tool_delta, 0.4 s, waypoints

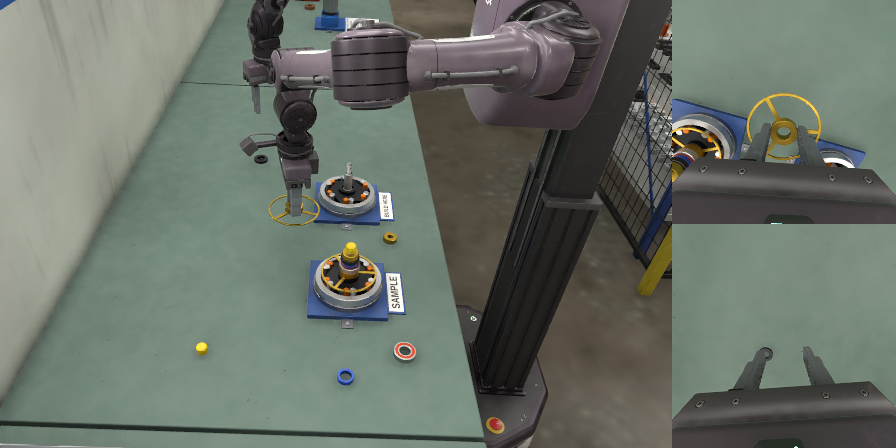R -140 641 1273, 1 100 0, 87 0 49, 52. L -53 662 889, -1 100 0, -21 0 98, 36. Base. Camera 762, 3 62 78, 100 -5 0

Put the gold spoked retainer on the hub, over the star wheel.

R500501500 L379597446500499472464 B500500500
